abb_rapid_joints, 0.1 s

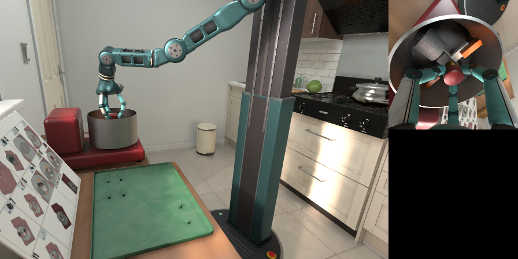R joints 33 48 43 -19 -76 -126, 532 -296 185, -3 29 -96, -9 95 29, 36, tips 0 -26 152, 22 13 152, -23 13 152. Torso joints 798. Base. Camera 824 664 445, -58 -75 -31, -80 60 4
MoveAbsJ [33.1,47.9,42.6,-18.6,-76.2,-126.1], vmax, fine, tool0;
g_MoveTo 35.8;
Set_thumb [0.0,-26.2,151.7];
Set_index [22.4,12.9,152.2];
Set_middle [-23.0,13.3,152.0];
Set_torso [797.6];
Set_base [0.0,0.0,0.0];

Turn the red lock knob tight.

MoveAbsJ [33.0,48.1,42.3,-22.9,-85.8,-100.5], vmax, fine, tool0;
g_MoveTo 20.9;
Set_thumb [0.0,-12.3,145.8];
Set_index [2.7,2.1,142.3];
Set_middle [-3.0,1.3,142.0];
